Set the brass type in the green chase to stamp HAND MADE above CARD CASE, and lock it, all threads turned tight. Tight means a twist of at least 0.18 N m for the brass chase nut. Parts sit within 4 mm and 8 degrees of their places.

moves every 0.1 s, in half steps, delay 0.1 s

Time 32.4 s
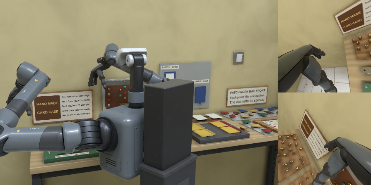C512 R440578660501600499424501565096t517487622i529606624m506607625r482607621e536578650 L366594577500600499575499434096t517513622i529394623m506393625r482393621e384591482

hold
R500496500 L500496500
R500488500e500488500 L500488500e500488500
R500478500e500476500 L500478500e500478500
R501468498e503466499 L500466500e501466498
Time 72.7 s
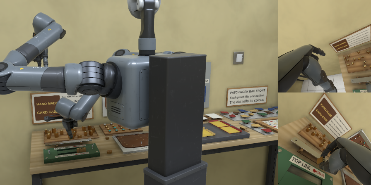C512 R420625585511597522486480597004t516532623i525561625m506545564r487542557e479538599 L385543592500600499563499422071t517513622i529395624m506456575r487460567e387541495

R535520418503526499500e486574462
R524524444503518499500e496572473
R515526467500510500500e503560485
R508526484500504500500e504544491
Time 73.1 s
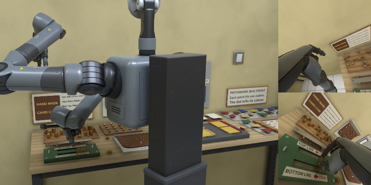C512 R425630572514596522499478598004t516532623i525561625m506545564r487542557e478552594 L386544592500600499563499422071t517513622i529395624m506456575r487460567e387541495

R503520495e505530496
hold
R500504500
hold
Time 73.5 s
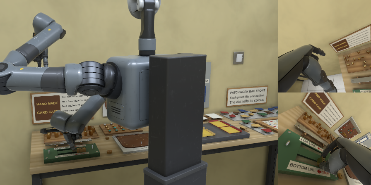C512 R425633571515596522500477597004t516532623i525561625m506545564r487542557e478556593 L386544592500600499563499422071t517513622i529395624m506456575r487460567e387541495

hold
R504504498506502502500
R508508498509504504500e503518492
R507508500e503524495
R504506501e506518502
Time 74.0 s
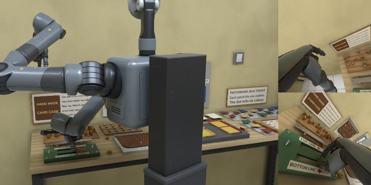C512 R426634571514596526502474596004t516532623i525561625m506545564r487542557e479559592 L386544592500600499563499422071t517513622i529395624m506456575r487460567e387541495

R503506499
R503506499
R499504497
R501502496
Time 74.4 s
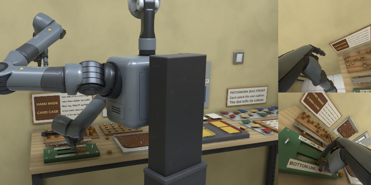C512 R427635571514596526502473596004t516532623i525561625m506545564r487542557e479560592 L386544592500600499563499422071t517513622i529395624m506456575r487460567e387541495

R500504500494500498500
R499504504488500497500t503509497i499489496r500501499
R500506507483500494500
R500506507483500494500
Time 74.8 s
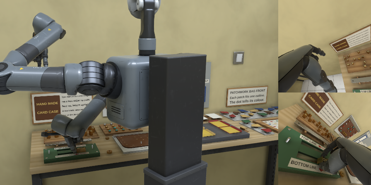C512 R427636571515597521501479598004t517532623i525561625m506545564r486543556e480561594 L386544592500600499563499422071t517513622i529395624m506456575r487460567e387541495

R501504506487500494500
R502500504492500497500
R503500502
Rt502508499i499493498
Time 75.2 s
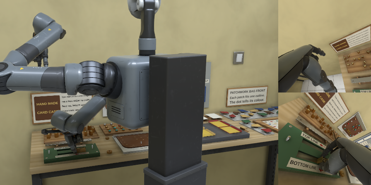C512 R427637572518598512501487599004t517532623i525560624m506545564r486543556e481561597 L386544592500600499563499422071t517513622i529395624m506456575r487460567e387541495

Rt501503499i500498499
R502496501t500499500i500501500
R502486501i500501500
R499474504500498500500t500498500i500501500
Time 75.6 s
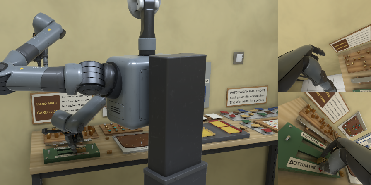C512 R427636572518598512501487599007t517530623i525562625m506545564r486543556e482560597 L386544592500600499563499422071t517513622i529395624m506456575r487460567e387541495

R493464522499494502500t500498500i500502500e502468523
R486460543499490502500t500497500i500503500m500500501r500500501e503442533
R476468573498480503500i500504500m500499505r500499505e513438546
R468482596494470506500t500498500m500498507r500497506e532450564
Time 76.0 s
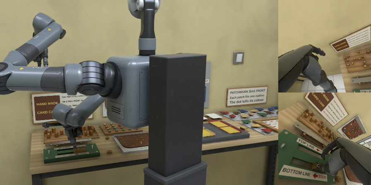C512 R425629578517598513495488599010t517528623i525564625m506545564r486543557e483550604 L386544591500600499563499422071t517513622i529395624m506456575r487460567e387541495

R467492610493462507500m500499507r500498507e543460569
R466498614493458507500t500499500m500500506r500499505e556478572
R466500614493454507500r500500504e565482569
R466500611490452508500e565482561 Le498502499
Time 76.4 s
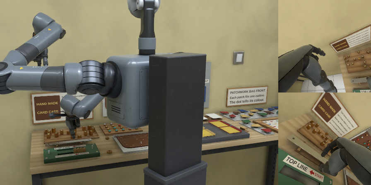C512 R417628602509599511468492594012t517526623i525567625m506543573r487541565e494544619 L386544592500600499563499422071t517513622i529395624m506456575r487460567e387541495

R463498612490452508500e560480551
R463502612491452506500m500500501e556494542
R463498612490456505500e542494530
R466504607491462503500e525498516
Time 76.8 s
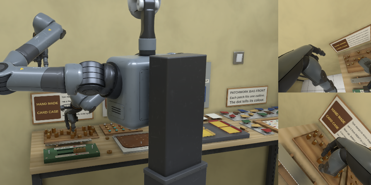C512 R409628626502600506437497578012t517526623i525567625m506543575r487541566e505541628 L386543592500600499563499422071t517513622i529395624m506456575r487460567e387541495

R469508595493472503500
R474512576495480504500
R482518546496488502500
R493522522
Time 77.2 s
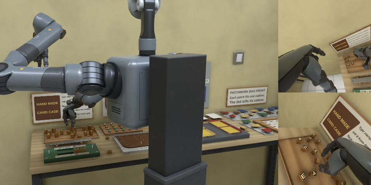C512 R403630644500600501423499564012t517526623i525567625m506543575r487541566e505544628 L386544592500600499563499422071t517513622i529395624m506456575r487460567e387541495

hold
R500504500
hold
hold
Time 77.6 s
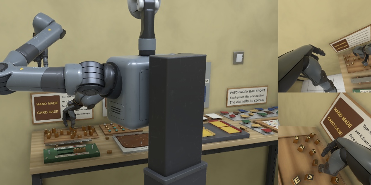C512 R403632645500600500423499563012t517526623i525567625m506543575r487541566e505545628 L386544592500600499563499422071t517513622i529395624m506456575r487460567e387541495

R498508496
R495518492
R495526492
R495528492501500503500
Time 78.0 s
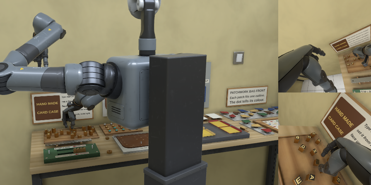C512 R402635644500600500423499564012t517526623i525567625m506543575r487541566e504548627 L386544592500600499563499422071t517513622i529395624m506456575r487460567e387541495

R498526496
R500522500t500502500i500498500
R500512500t500504500i500496500
R501506498t500504500
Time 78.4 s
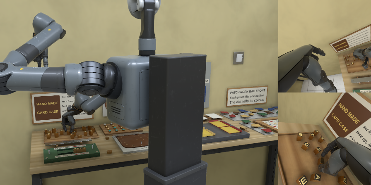C512 R402640644499600501423498564011t517527623i525566625m506543575r487541566e503552626 L386544592500600499563499422071t517513622i529395624m506456575r487460567e387541495

R500502500t500504500i500496500
Rt500504500i500496500
Rt500499500i500496500
Rt500501500i500499500
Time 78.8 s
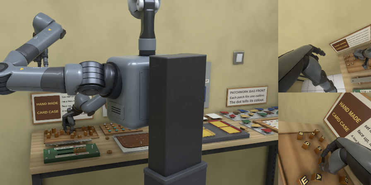C512 R402640644498600501423498564006t516530624i525561625m506543575r487541566e503552625 L386544592500600499563499422071t517513622i529395624m506456575r487460567e387541495

Rt501505498i500495498m500500499r500500499
R500498500t501510497i499492497m500500497r500500497
R500488500t501511497i499491497
R501474498m500500497r500500497e501476506
R505454489500504500500t502509498m500500497r500500497e505462510
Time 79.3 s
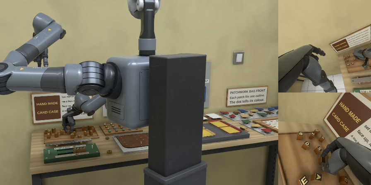C512 R402639644498600501423498564004t516532623i525560625m506544572r487541563e504550626 L386544592500600499563499422071t517513622i529395624m506456575r487460567e387541495

R507440474502508501500i499491497m500500497e513456513
R517446442501516503500m500500497r500500497e516462513
R525464411502524504500
R531482394502534504500m500500497r500501497
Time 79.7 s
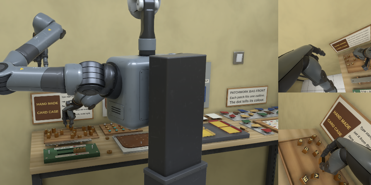C512 R404628635497600502429497570004t516532623i525561625m506544568r487541560e506543629 L386544592500600499563499422071t517513622i529395624m506456575r487460567e387541495

R532494389502540504500e478508486
R532502385504542505500m500500497r500501498e466510475
R532502385504544505500e454520465
R533502383505546503500e447530453
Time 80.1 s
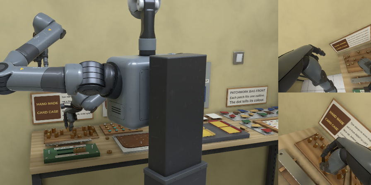C512 R411626612493600506452492587004t516532623i525561625m506544565r487542557e500545624 L386544592500600499563499422071t517513622i529395624m506456575r487460567e387541495

R532504385505546503500m500501499r500501499e442536443
R532504385506542502500e442540436
R531506387506540502500e448540433
R529510397504534501500
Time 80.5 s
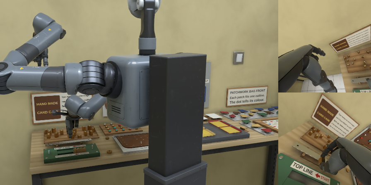C512 R418627588493599512482487598004t516532623i525561625m506545564r486543556e489553612 L386544592500600499563499422071t517513622i529395624m506456575r487460567e387541495

R523516413503526499500
R517524437503516499500
R511526462502510501500
R506524483
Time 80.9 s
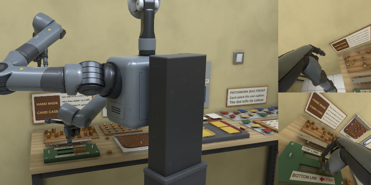C512 R422630571495599516499484599004t516532623i525561625m506545564r486543556e483560601 L386543591500600499563499422071t517513622i529395624m506456575r487460567e387541495

R503520495
R500512500
hold
hold
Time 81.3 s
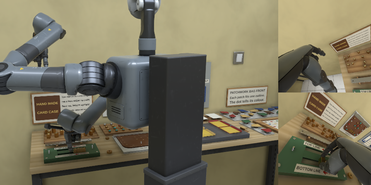C512 R422634570495599516501484599004t516532623i525561625m506545564r486543556e483562600 L386544592500600499563499422071t517513622i529395624m506456575r487460567e387541495

hold
R506502499502504501500
R508506498503508502500
R506508499503506502500
R503506499t503509498i499490497
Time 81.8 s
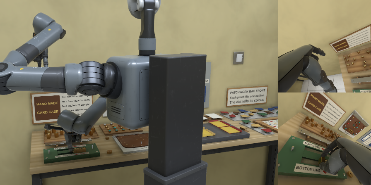C512 R423635570494598517504483598004t516532623i525561625m506545564r486543556e483563599 L386544592500600499563499422071t517513622i529395624m506456575r487460567e387541495

R503506499
R501506498
R501504498
R502504497
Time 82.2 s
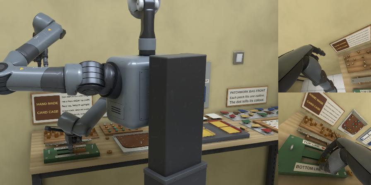C512 R423636570494598518504482598004t517532623i525560625m506545564r486543556e483564598 L386544592500600499563499422071t517513622i529395624m506456575r487460567e387541495

R501504498494500498500
R501506503486500496500e505492515
R500506507483500494500
R500508507483500494500
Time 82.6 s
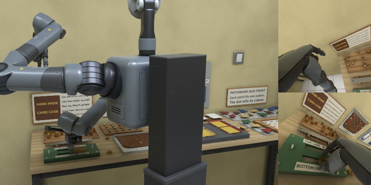C512 R424637570496599512504488599004t517532623i525561625m506545564r486543556e484563601 L386544592500600499563499422071t517513622i529395624m506456575r487460567e387541495

R501504506486500496500
R502502504492500497500
R503502502497500498500
R502502501t501506498i499492497
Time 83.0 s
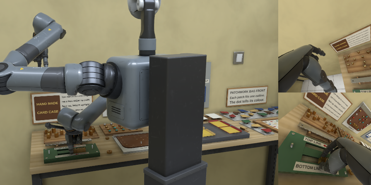C512 R424637571499600503504497600004t517532623i525561625m506545564r486543556e486563603 L386544592500600499563499422071t517513622i529395624m506456575r487460567e387541495

Rt500502499i500497499
R500498500t500499500i500501500
R500490500t500499500i500501500
R501478503t500498500i500502500
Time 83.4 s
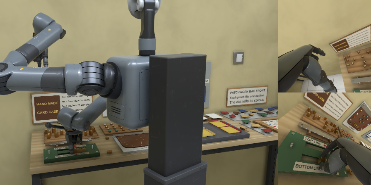C512 R424637571499600503504497600006t517531623i525562625m506545564r486543556e486563603 L386544592500600499563499422071t517513622i529395624m506456575r487460567e387541495

R504464519500498500500t500498500i500502500
R507456540500494500500t500496500i500504500m500500502r500499502
R512466570500490500500m500499506r500499505
R515482594500484500500m500499507r500499505
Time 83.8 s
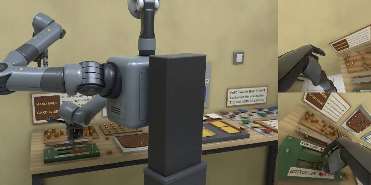C512 R425630576499600503501497600011t517528623i525566625m506544565r487542557e490558612 L386544591500600499563499422071t517513622i529395624m506456575r487460567e387541495

R518492605498478499500m500500507r500499505e560462573
R518498607498476499500m500500505r500499505e565458569
R518500607500474500500r500499505
R518498607500474500500m500500502
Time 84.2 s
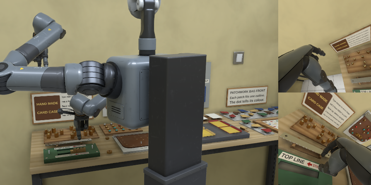C512 R429629599499600502485498599012t517526623i525567625m506544573r487541564e504550626 L386544592500600499563499422071t517513622i529395624m506456575r487460567e387541495

R518498607500474500500
R518500607498474499500e575468539
R518502607498476499500e564470530
R516502604500480500500e561480523
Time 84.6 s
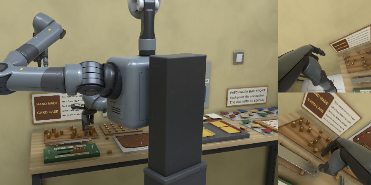C512 R433628622500600501466499594013t517526623i525567625m506544575r487540567e519544635 L386543592500600499563499422071t517513622i529395624m506456575r487460567e387541495

R516508589500484500500e550486516
R512512570500488500500
R508516543
R506520520500498500500
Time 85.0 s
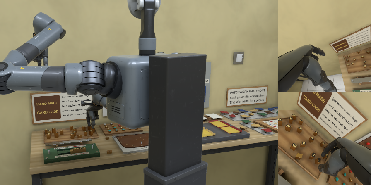C512 R436630640500600501455499590013t517526623i525567625m506544575r487540567e527543637 L386544592500600499563499422071t517513622i529395624m506456575r487460567e387541495

R500512507
hold
hold
hold
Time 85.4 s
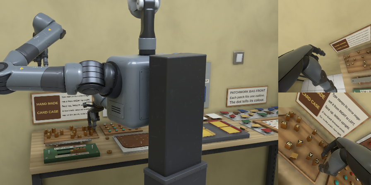C512 R436633642500600500455499589013t517526623i525567625m506544575r487540567e527544637 L386544592500600499563499422071t517513622i529395624m506456575r487460567e387541495

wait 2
R495506497
R492512495
R492518495502498501500
R493522496
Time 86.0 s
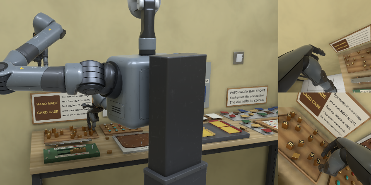C512 R435634641500600501455499589013t517526623i525567625m506544575r487540567e526545637 L386544592500600499563499422071t517513622i529395624m506456575r487460567e387541495

R495524497
R498518499t500502501i500496500
R500512500t500504501i499494500
Rt500504500i499494500
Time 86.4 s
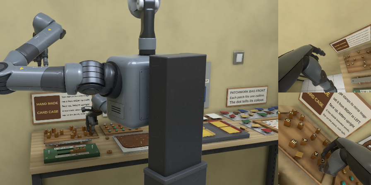C512 R434639640499600501454499589011t517527624i525565625m506544575r487540567e524548636 L386544592500600499563499422071t517513622i529395624m506456575r487460567e387541495

Rt500506500i499494500
Rt500506500i499494500
R502500501t501504499i500496498
Rt501507497i499492496m500500498r500500498
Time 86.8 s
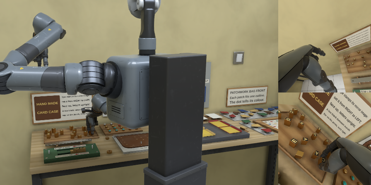C512 R434639640499600501454499589005t516530625i525560626m506544575r487540567e524548636 L386544592500600499563499422071t517513622i529395624m506456575r487460567e387541495

Rt501511496i499489495m500500497r500500497
R500498500m500500497r500500497
R500488500t502511497m500500497r500500497
R499474497m500500497r500500497
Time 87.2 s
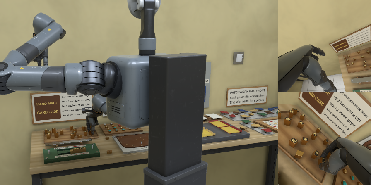C512 R434639640499600501454499589004t515531623i525559625m506544572r487540563e525548636 L386544592500600499563499422071t517513622i529395624m506456575r487460567e387541495

R499456490m500500497r500500497e502470504
R495442478502504501500
R490446446503508502500m500500497r500500497
R483462413503514502500
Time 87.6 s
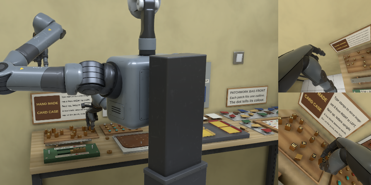C512 R433629637498600502456497590004t515531623i525559625m506544568r487540560e524543636 L386544592500600499563499422071t517513622i529395624m506456575r487460567e387541495

R479482393503518502500t503510498m500500497r500501498e436510477
R477494389505522503500e427520469
R477500389505522503500m500501498r500501499e421526460
R478502390505524503500e420534450
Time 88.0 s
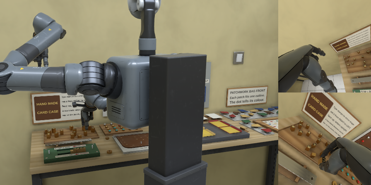C512 R429626615496600506469493595004t516531624i525559625m506544565r487541558e510547630 L386544592500600499563499422071t517513622i529395624m506456575r487460567e387541495

R478500390507524504500e419536440
R479500389507524504500t503511497m500500499r500501499e420536432
R479502389505524503500e425536425
R477502392505522503500e432536418
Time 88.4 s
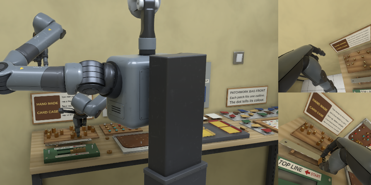C512 R424626591495599511487488598005t516531624i525559625m506545564r486542557e493554616 L386544592500600499563499422071t517513622i529395624m506456575r487460567e387541495

R480508403506516502500e444532418
R485516416504512501500e456528424
R490522441502508501500
R494526465501504503500
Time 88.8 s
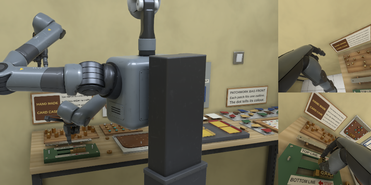C512 R420628572495599515499485599004t516531624i525559625m506545563r486543556e483561600 L385544591500600499563499422071t517513622i529395624m506456575r487460567e387541495

R497524486
R499518497500500500500
hold
R500502500
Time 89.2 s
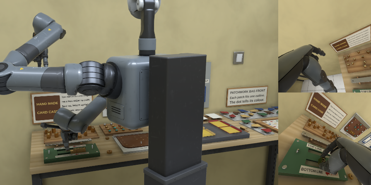C512 R419633569495599516500484599004t516531624i525559625m506545563r486543556e482563597 L386544592500600499563499422071t517513622i529395624m506456575r487460567e387541495

hold
hold
R502504501498504499500
R503508502498506496500
R504510501
